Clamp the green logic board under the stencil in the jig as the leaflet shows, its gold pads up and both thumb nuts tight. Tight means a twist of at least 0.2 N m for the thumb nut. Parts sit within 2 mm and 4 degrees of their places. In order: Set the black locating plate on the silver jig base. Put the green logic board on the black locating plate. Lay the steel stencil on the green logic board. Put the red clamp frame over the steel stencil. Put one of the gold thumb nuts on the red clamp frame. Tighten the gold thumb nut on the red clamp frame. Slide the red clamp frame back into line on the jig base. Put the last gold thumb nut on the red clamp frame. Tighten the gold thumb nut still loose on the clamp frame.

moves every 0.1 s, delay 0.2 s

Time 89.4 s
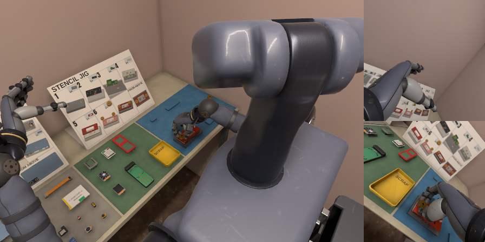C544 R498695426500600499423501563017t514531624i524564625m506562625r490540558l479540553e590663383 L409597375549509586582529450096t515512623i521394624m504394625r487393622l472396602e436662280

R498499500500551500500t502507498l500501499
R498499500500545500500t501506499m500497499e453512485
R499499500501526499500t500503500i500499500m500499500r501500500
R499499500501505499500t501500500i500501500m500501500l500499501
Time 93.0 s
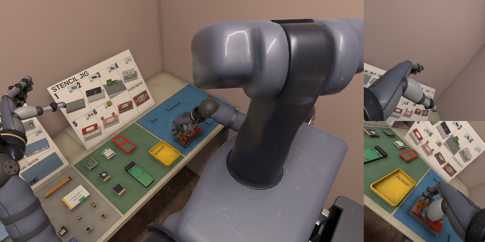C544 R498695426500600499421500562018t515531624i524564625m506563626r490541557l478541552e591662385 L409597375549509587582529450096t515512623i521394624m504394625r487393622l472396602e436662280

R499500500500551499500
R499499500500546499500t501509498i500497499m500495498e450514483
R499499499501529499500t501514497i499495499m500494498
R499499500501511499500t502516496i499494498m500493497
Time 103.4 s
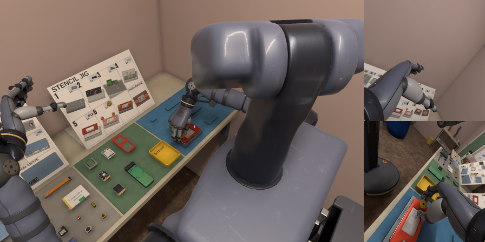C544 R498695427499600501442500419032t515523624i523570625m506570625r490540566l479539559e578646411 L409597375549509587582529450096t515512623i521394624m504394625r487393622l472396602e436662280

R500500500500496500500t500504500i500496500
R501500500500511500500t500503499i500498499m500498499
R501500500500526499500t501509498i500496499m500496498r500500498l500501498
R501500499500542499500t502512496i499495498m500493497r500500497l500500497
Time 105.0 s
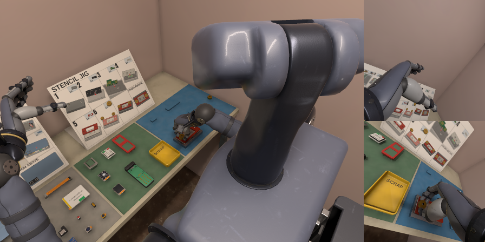C544 R498695426500600499442500582018t515531624i523564625m506563625r490541557l479540552e586667378 L409597375549509587582529450096t515512623i521394624m504394625r487393622l472396602e436662280

R499499500501540499500t501508498i500497499m500497499e457510488
Rt500502500i500500499m500499500r500499500l500499501
R499499501500500499500t500499500i500501500m500501500
R500499501500489500500t501498500i500503500m500502500
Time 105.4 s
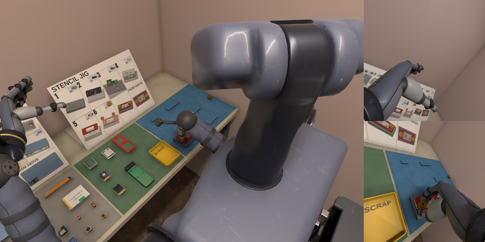C544 R498695426500600500500500600018t514530624i523564625m506563625r490542557l478541551e565676367 L409597375549509587582529450096t515512623i521394624m504394625r487393622l472396602e436662280

R500500500500478500500t501497499i500504500m500504499
R500500500500463500500t501495500i500505500m500506500r500500501l501500501e542485521
R501500500500453500500m500506500r500500504l501500502
R502500500500449500500l501499505
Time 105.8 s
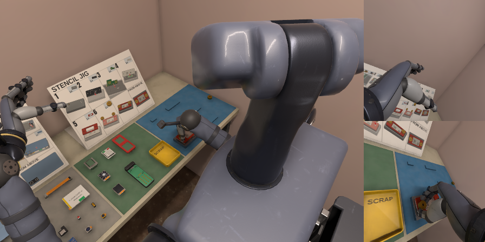C544 R497695426500600500478500598025t515527624i523568625m506566625r490541557l478540552e569675369 L409597375549509587582529450096t515512623i521394624m504394625r487393622l472396602e436662280

R501500500500448501500r500500506
R500500500499448501500t500499500m501501500l500500504
R500499500499449501500i500501500r500500504l500500502e522456545
R500499501499449501500l500500502e507463540
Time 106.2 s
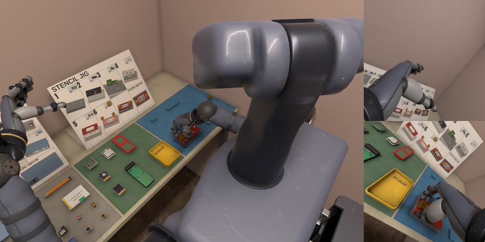C544 R498696426501600501416500554033t515523624i523570625m506571625r490540563l479539557e590662385 L409597375549509587582529450096t515512623i521394624m504394625r487393622l472396602e436662280

R501499502499449501500
R500499502499449501500e479487527
R500500501500448500500
R499500500500448500500
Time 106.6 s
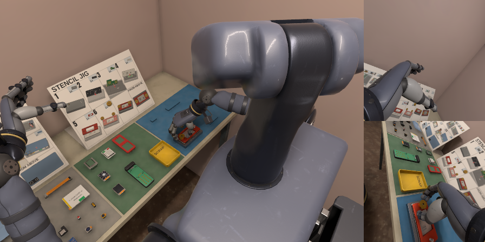C544 R498695427501600501402501479034t515523624i523571625m507571625r490540566l479539559e594646403 L409597375549509587582529450096t515512623i521394624m504394625r487393622l472396602e436662280

R499499500499448500500t500505500i501495500m500496500
R499499500499448500500i501492500
R500499500499456500500i500497500m500496500
R500499500499474499500t500504500i500496500m500496500
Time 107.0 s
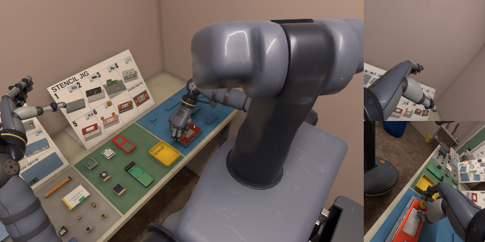C544 R498695427500600501447500415029t515525624i524569625m507569625r490540566l479539559e579645411 L409597375549509587582529450096t515512623i521394624m504394625r487393622l472396602e436662280

R500500500500492499500i500501500m500496500
R500500499500508500500t500503499i500498500m500499500
R501500499500523500500t501510497i499495499m499496498r500500498l500500498
R501500500500539500500t502517495i498491498m499493497r500500497l501500497
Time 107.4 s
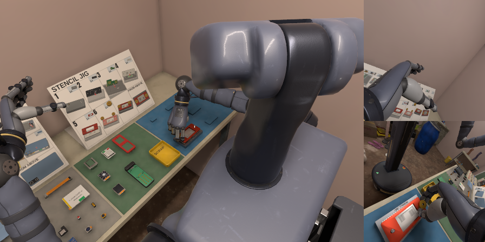C544 R497695427500600500475500403022t515529624i524566625m507565625r490540566l479539559e568645415 L408597375549509587582529450096t515512623i521394624m504394625r487393622l472396602e436662280

R501500500500550500500t502519493i498491497m499492496
R501500499500553500500t502518494m500492497r500500497l501501497
R500500499500553500500t502518494i499489497m500491497r500500497e541498480
R499499499500552500500l500500498e531507475
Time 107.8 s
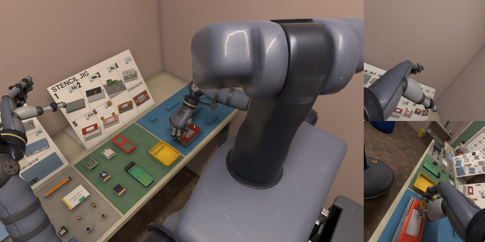C544 R498695427500600500423500437017t515532623i524564625m505564624r490540563l479539557e581645410 L409597375549509586582529450096t515512623i521394624m504394625r487393622l472396602e436662280

R499500499501551500500t503516495i498490498m500492498r500500497l500500498e520520467
R499500499501551500500t503515496i498492498m500493498l500500498e509529462
R499500499501552500500t503513496i498493498m500495498r500501497l500501498
R499500500500553500500t503511497i499494498m500496498l500501498
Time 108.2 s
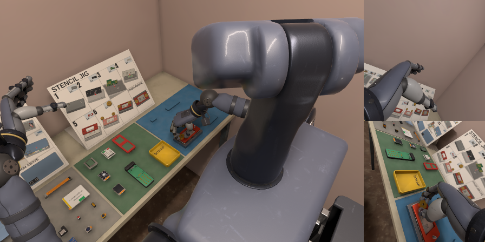C544 R498695426501600500401501510017t514532624i524563625m506563625r490540560l479540554e595649399 L409597375549509586582529450096t515512623i521394624m504394625r487393622l472396602e436662280

R499500500500554500500t503509498i499495499m500497499e466544454
R499500500501555499500t502508498i499496498m500498499r499501499l500501499
R499500500501554499500t502507498
R499500500500550499500t501507498
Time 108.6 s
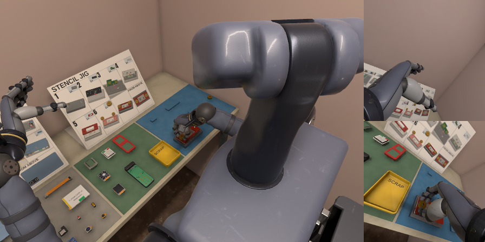C544 R498695426499600499431500573018t515531624i524563625m506563624r490541557l478541552e588665381 L409597375549509587582529450096t515512623i521394624m504394625r487393622l472396602e436662280

R499500500500543499500i499496499r500501499
R499499500500525498500t502511497i499494499m501497499
R500499500500508498500t502513496m500496498r500501499
Rt503513496i499493498
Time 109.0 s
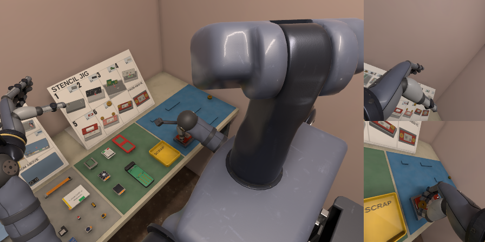C544 R497695426499600500504500600018t514530624i524563625m506564624r490542556l478542551e566676367 L408597375549509587582529450096t515512623i521394624m504394625r487393622l472396602e436662280

Rm500495499
Rt502509498i499495499m500497500
R500500500500498500500t500503500i499499500m500499500
R500501500500495500500t499499500i500501500m500501499
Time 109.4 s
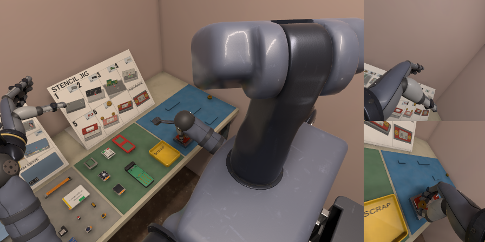C544 R497695426500600500506500600017t515531624i524563625m506563625r490543556l478542551e563677366 L409597375549509587582529450096t515512623i521394624m504394625r487393622l472396602e436662280

R500501500500489500500t500498500i500502500m500503500
R500500500500480500500t500497500i500504500m500504500e524494511
R500500501500466500500t500496500i500505500m500505500r500500501
R501501500500454500500t500495500i500505500m500504500r500499502l500499501
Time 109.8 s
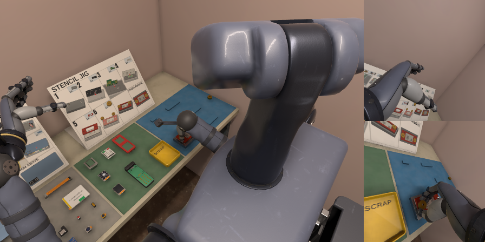C544 R497695426500600500493500600022t515528624i524565625m506565625r490543556l478542551e566676367 L409597375549509587582529450096t515512623i521394624m504394625r487393622l472396602e436662280

R501500500500449500500t500496500i500504500m500503501r500498506l501498505
R501499500499448500500r500499504l500499504
R500500500499448501500m501501500l500499503
R500500500499448501500r500500502l501498503
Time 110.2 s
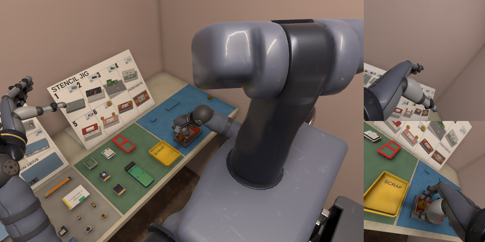C544 R498696426501600501431500572032t515523624i524571625m506570625r490541560l478540554e585668378 L409597375549509586582529450096t515512623i521394624m504394625r487393622l472396602e436662280

R501499500499449501500l501499503e511459543
R501499501499449501500r500500502
R500499502499449501500r500500502e482485528
R500499502499449501500r500500502l500500501
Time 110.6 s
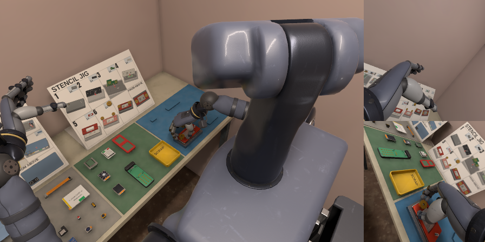C544 R498696426501600500400501502034t515523624i524571625m507571625r490541563l479538558e596650398 L409597375549509587582529450096t515512623i521394624m504394625r487393622l472396602e436662280

R499500500499448501500r500500502l500500501
R499500500500448500500t500505500i499495500m500496500r500499502l500500501
R499499500500448500500
R499499500499452500500i500495500m500496500
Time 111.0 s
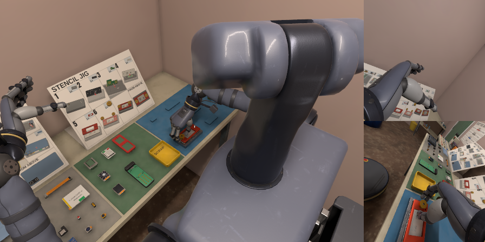C544 R498696427500600501428500430033t515523624i524571625m507571625r490541565l478539559e584646409 L409597375549509587582529450096t515512623i521394624m504394625r487393622l472396602e436662280

R499499500499469499500t500504500i500495500m500496500
Rt500501500i500499500m499500500
R501500499500506500500t501507498i499496499m499498499r500500499l501501499
R501500500500519500500t502514496i499493498m499495498r500500497l501501497
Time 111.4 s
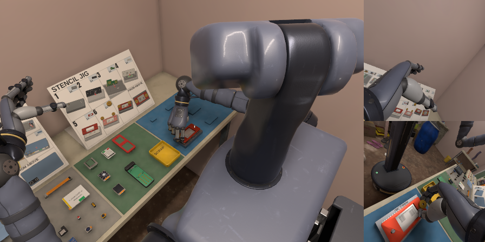C544 R497695427500600500477500403022t515529624i524566626m507565625r490540566l478539559e568645415 L408597375549509587582529450096t515512623i521394624m504394625r487393622l472396602e436662280

R501500500500535500500t502519494i499490497m500492497
R501500499500548500500t503519494i499490497m500492497r500500497l500500497
R501500499500554500500i498488496m500492497r500500497
R501500499500554500500i498489497r500500497l500500498e543498480
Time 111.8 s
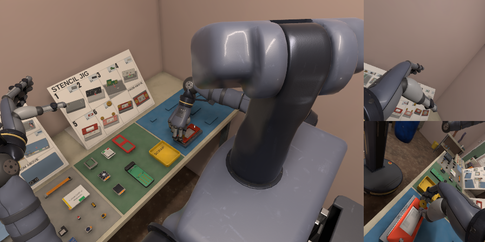C544 R498696427500600500441500419017t514532623i524564625m506564624r490540563l479540557e575646413 L409597375549509586582529450096t515512623i521394624m504394625r487393622l472396602e436662280

R500499498500552500500t504516495i498490497m500493498r500500497l501501498e534504476
R499499498500552500500t504514495m500494498r500500497l501501498e523517468
R499500499501552501500t504513496i499491497l500501498e511528462
R499500499501552501500t503512497i499493498m500496499r500501498l500500498
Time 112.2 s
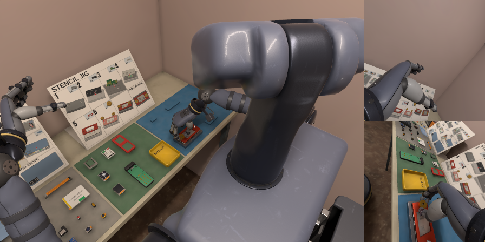C544 R498696427501600500401501487017t514532624i524564625m506563624r490540560l479540554e593646404 L409597375549509586582529450096t515512623i521394624m504394625r487393622l472396602e436662280

R499499499501553500500r500501498l500501498e484540456
R499500499500554499500t503512497
R499500500500554500500t503511497r500501499l500501499
R499500500501554499500t503510497i499494498
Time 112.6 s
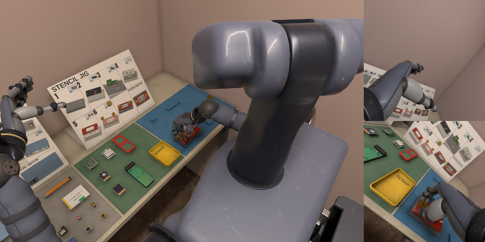C544 R498696426500600500422500562018t514531624i524564625m506563624r490541557l479541551e592660387 L409597375549509586582529450096t515512623i521394624m504394625r487393622l472396602e436662280

R499499500501551499500t503509497m500498499r499501499
R498499500500546499500t502507498i499496499
R498499500500528499500t501503500i500498500m500499500r500501500
R499499500501507499500t500501500i500501500m500501500r501500501
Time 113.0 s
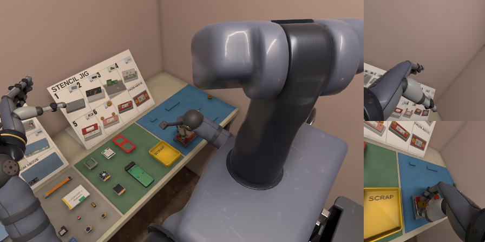C544 R498696426499600500489500599018t515530624i524564625m506563624r490542556l478542551e572675370 L409597375549509587582529450096t515512623i521394624m504394625r487393622l472396602e436662280

R500500500501492499500t501499500i500502500m500502500
R500500500500482500500t501498500i500504500m500503500r500499500
R500500500500469500500t500496500i500505500m500504500
R500500500500456500500t500494500i500505500m500505500r499499502l500499501e549481527
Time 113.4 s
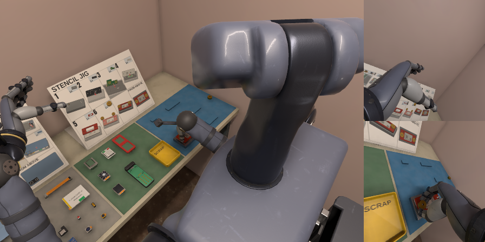C544 R498696426500600500499500600021t514529624i524565625m506564624r491542557l478542551e565676367 L409597375549509587582529450096t515512623i521394624m504394625r487393622l472396602e436662280

R501500500500449500500m500505501r500499506l501498505
R501500500500448500500l500499504
R501500500499448500500l500499503
R500499501499449501500r500500502l501498503
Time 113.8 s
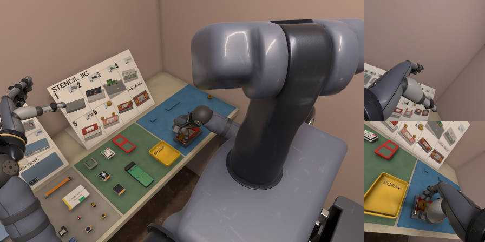C544 R497696426501600501434500575033t515523624i524571625m506570625r490540561l479540554e584669378 L409597375549509587582529450096t515512623i521394624m504394625r487393622l472396602e436662280

R500499501499449501500r500500502l501498503e513460542
R501500501499449501500
R500499501499449501500r500500502e484482529
R500499502500448500500l500501501
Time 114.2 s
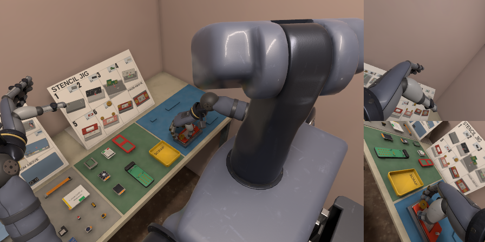C544 R498696426501600501400501506034t515522624i524571625m506571625r491540564l479538558e596651397 L409597375549509587582529450096t515512623i521394624m504394625r487393622l472396602e436662280

R499500501499448501500
R499500500499448500500t500503500i500497500m500496500l500501501
R499500500500448500500t500505500i500495500m500495500l500500501
R499499500499450500500m500495500
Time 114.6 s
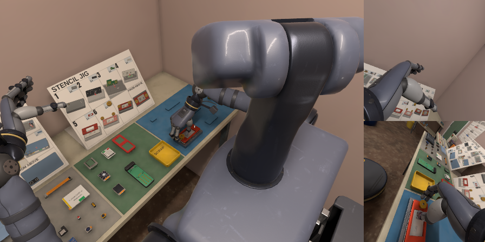C544 R498696427500600500425500433034t515522624i524571625m506571625r491540565l479539559e585645408 L409597375549509587582529450096t515512623i521394624m504394625r487393622l472396602e436662280

R500499500499466499500t500504500i500495500m500495500
R500499500500485499500t500504500i500496500
R501500499500502500500t500501500i500499500m500499500
R501500500500516500500t501507498i499497499m500496498r499500499l500501499
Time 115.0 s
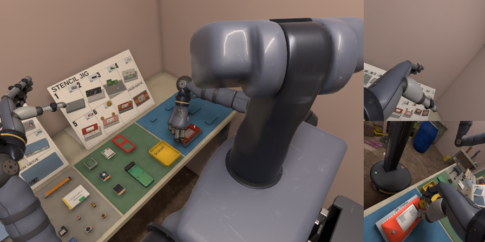C544 R497696427500600500476500403023t515528624i524565625m506565626r491540566l479539559e568645415 L408597375549509587582529450096t515512623i521394624m504394625r487393622l472396602e436662280

R501500500500533499500t502514496i499494498m500493497r499500497l500500497
R501500500500547500500r500500497l501500497
R501500500500553500500t501514496i499492498m500491497r500500497l501500497
R501500500500554500500r500500497l501501498e543500480
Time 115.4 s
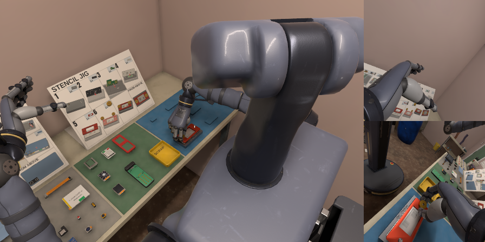C544 R498696427500600500444500417018t515531624i524564625m506564625r490540564l479539558e574645413 L409597375549509586582529450096t515512623i521394624m504394625r487393622l472396602e436662280

R500499499500553500500t501512496i499493498l500500498
R500499499501552501500t501511497i499494498r500500497l500500498e525515469
R500500500501551501500t502509497i499495498m499492497l500500498e512528461
R500499500500552500500t502509498i499496499m499493498r500501497l500501498
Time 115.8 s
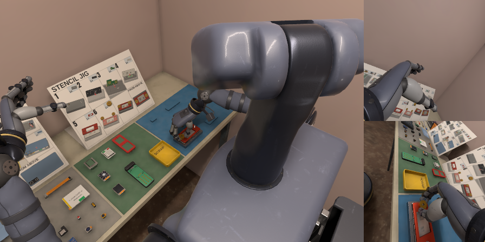C544 R498696426501600500401501484018t514531624i524563625m507564626r490540560l479540555e592645405 L409597375549509586582529450096t515512623i521394624m504394625r487393622l472396602e436662280

R500499500500553500500l500501498e486539457
R499500500501553500500
R499500500501554499500t501508498i499496499m500494498r500501499l500501499
R500500500501555499500i499497499m500495498l500501499
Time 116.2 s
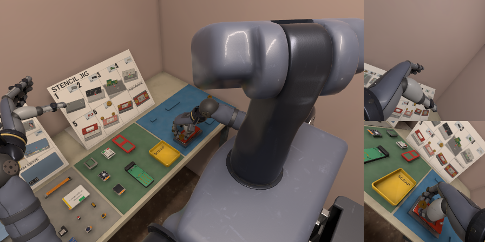C544 R498696426500600499419500559018t515530624i524563625m506564626r490541557l478541552e593659387 L409597375549509587582529450096t515512623i521394624m504394625r487393622l472396602e436662280

R500499500500552499500t500507498m500496498r500501499
R499499500500548499500t500506498r499502499
R499499500501532499500i499497499
R500499499500513499500t501508498
